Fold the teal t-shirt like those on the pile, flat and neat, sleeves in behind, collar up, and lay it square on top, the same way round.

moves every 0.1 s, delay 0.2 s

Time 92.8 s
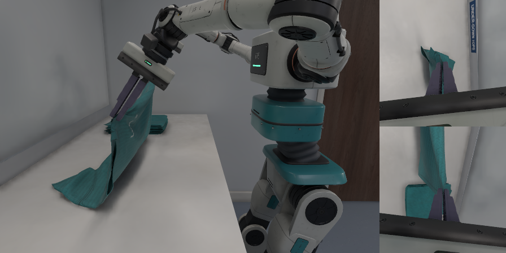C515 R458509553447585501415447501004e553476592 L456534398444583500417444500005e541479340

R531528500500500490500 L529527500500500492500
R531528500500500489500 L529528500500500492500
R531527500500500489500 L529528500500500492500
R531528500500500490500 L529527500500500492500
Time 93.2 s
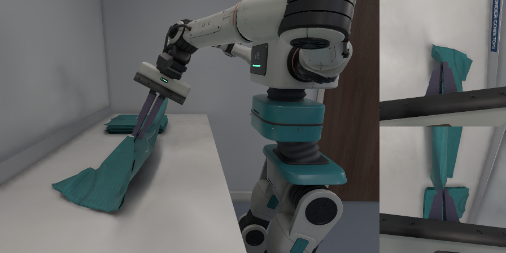C515 R472522553460592500408460501004e558480595 L469546398455589500411455500005e544482338

R531528500500500490500 L529527500500500492500
R531528500500500489500 L529527500500500491500e503505497
R531528500500500489500 L529527499500500491500e502503499
R531527500500500489500 L528526499500500492500
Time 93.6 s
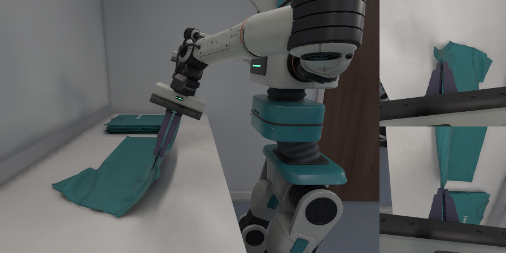C515 R484533553473596500404473501004e561485598 L481557398465594500406465500005e546486336

R532527500500500489500 L529526500500500492500
R531528500500500490500 L529527500500500492500
R531528500500500490500 L528527500500500492500
R531526500499500489500 L527525500500500492500
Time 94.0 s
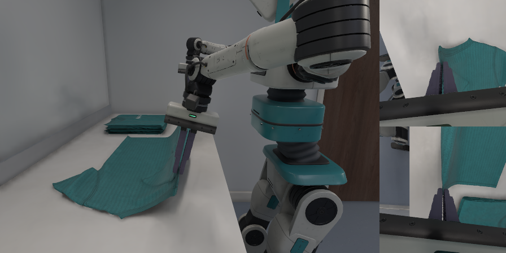C515 R500547553491600500400491501004e565489599 L495571398478598500402478500005e547489335

R528525500499500490500 L526524500500500493500
R525523500500500491500 L524522500500500494500
R523519500500500492500 L521519500500500494500
R520516500500500493500 L517516500500500495500
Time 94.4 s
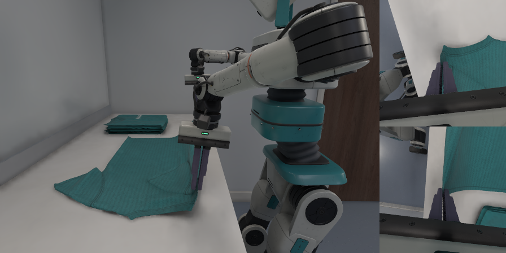C515 R514559553506600500400506501004e568493600 L507583398489599500401489500005e547493334

R516514500500500495500 L514513500500500496500
R513512500500500496500 L512511500500500496500
R509508500500500496500e499497499 L509508500
R506505500 L506505500500500498500
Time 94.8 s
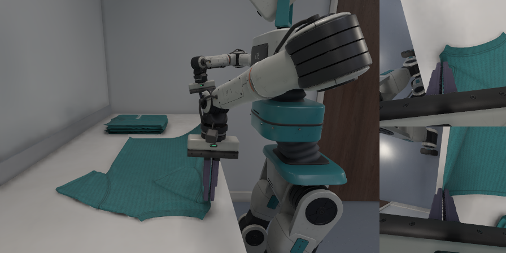C515 R523567553517599500401517501004e570495600 L516590398497600500400497500005e547496334

hold
R501501500
R500500500500500499500 L500500500
hold
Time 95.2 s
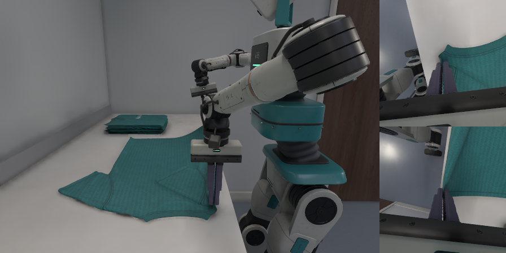C515 R525569553520598500402520501004e570494600 L518593398500600500400500500005e546496335

hold
hold
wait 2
R499502500
R497505500500500499500
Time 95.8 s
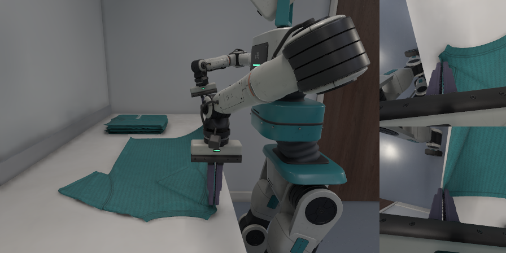C515 R525569553521598500402521501004e569494600 L518593398500600500400500500005e546496335

R494509500500500497500
R491512500500500497500 L501501500
R488514500500500497500
R486514500500500496500 L502501500
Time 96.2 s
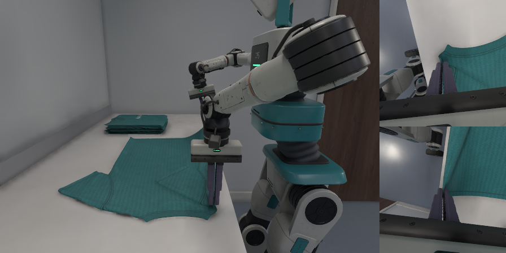C515 R523572553524597500403524501004e566493600 L518593398499600500400499500005e546496335

R484514500500500495500
R483513500500500495500 L501501499
R482512499500500495500e473497488 L501501500
R481511499500500496500e472498486 L502501500
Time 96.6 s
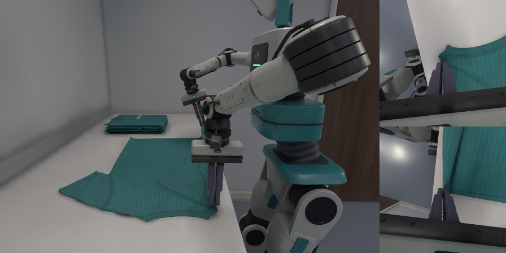C515 R517579553531595500405531501004e556492596 L519593398499600500400499500005e547497335

R480510500500500496500e473500485
R481512500500500496500 L502501500
R481512500500500496500
R481512499500499496500 L501501500
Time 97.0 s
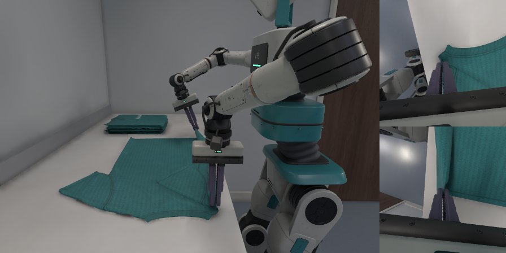C515 R509584553538592500408538501003e543492590 L519593398499600500400499500005e547497334

R482513499500499497500 L502501500
R483512500500500497500 L502501500
R485511501500500498500
R487509500500500498500 L501501500
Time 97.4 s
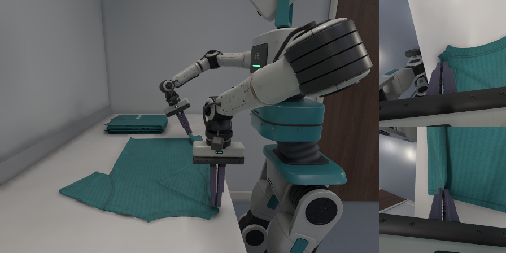C515 R500589552544590500410544500003e532495583 L520594398500600500400500500005e547497334

R490506500
R494504500501500499512 L501501500500500500511
R496501500 L502500500
R496499500500500500518 L503499500500500500517
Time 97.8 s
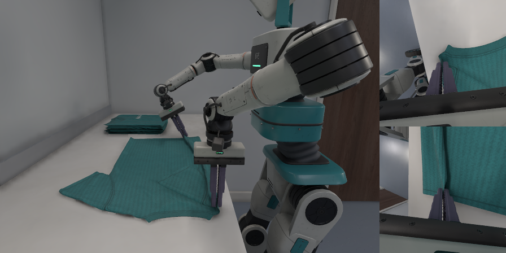C515 R495593552547588500412547500003e526499577 L520594398499600500400499500005e547497334

R496498500 L503499500
R497498500 L503499500
R497498500 L503499500
R497497500 L503498500
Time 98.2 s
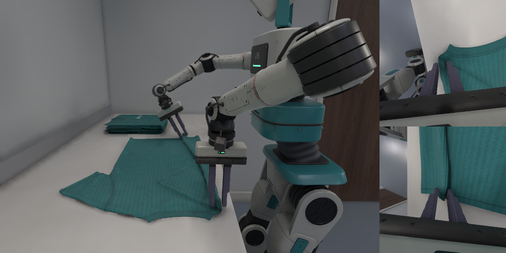C515 R494593552547588500412547500021e525499575 L522594398499600500400499500022e548498334

R497495500500500501500 L502493500
R496493500500500501505e501497501 L501488500500500500507e503493499
R494489500500500501500e499494500 L500480500
R491486500500500502509 L499473500500500499512
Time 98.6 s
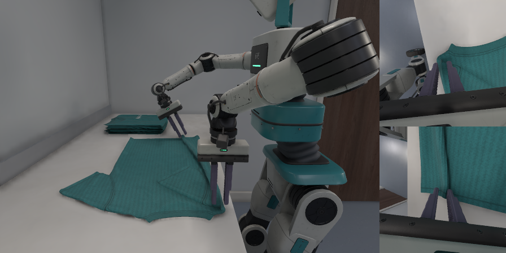C515 R492591552546589500411546500021e525499575 L523591398499600500400499500022e549497333

R488481500500500503500 L497468500500499500500
R486478501500500504504 L491465501500497501506
R483477500500500506500 L481464503500493502500
R481476500500500507505 L469465505500490503504
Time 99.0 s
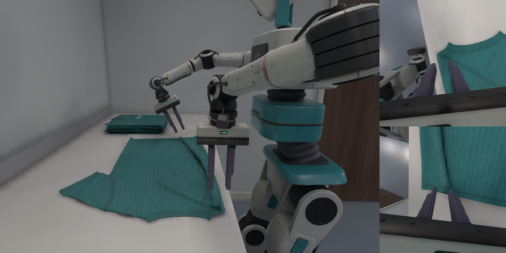C515 R488583552543590500410543500035e525496575 L522579398499600500400499499040e552493332

R480476499500500508500 L461468506500488504500e482482511
R479477499500500509503 L458473506501486504500e481481513
R478479499500500510500 L458479505501487504500e482487512
R478481499500500510503 L459484505501489504504
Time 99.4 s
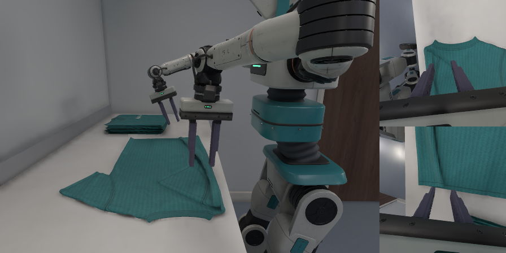C515 R479573552532595500405532500043e526490576 L507564401494600500402494483044e548487335

R477486499500500509500 L460488505501489504500
R476490499500500508500 L458489505501489504500
R474493499500500507500 L457491505501490504500
R473494499500500506504 L456492505502491505500e482494516
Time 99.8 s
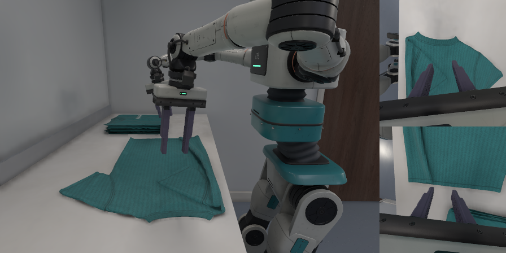C515 R469565552518598500402518500045e527486576 L489557403489599500407489465048e540482340

R473496498501500506500 L455493504502491505500e482495517
R473497498501500506500 L456494504501491504503e481496519
R475498499500500505500 L461497504501492503500
R479498499500500504500 L467498504501494503500
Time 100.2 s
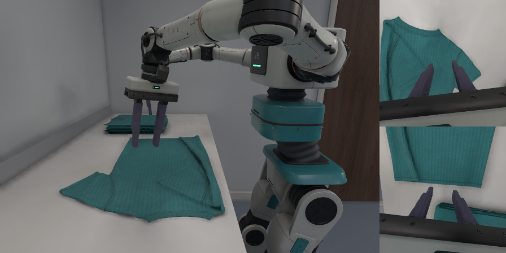C515 R457563551509600500400509501049e523486572 L469553405483599500414485451048e531480348

R485499499500500503500 L476499502501496503500
R491500499 L484500501501497503503
R496500499500500501500 L492500501
R498500500
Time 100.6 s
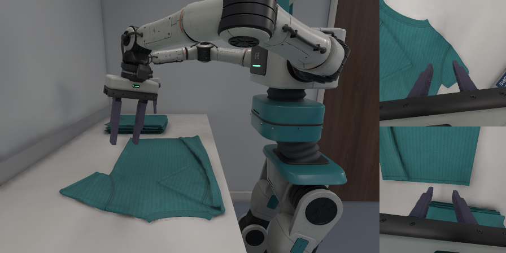C515 R449562551504600500400504501049e519487567 L457552407481598500419484444051e524480355

hold
hold
hold
hold
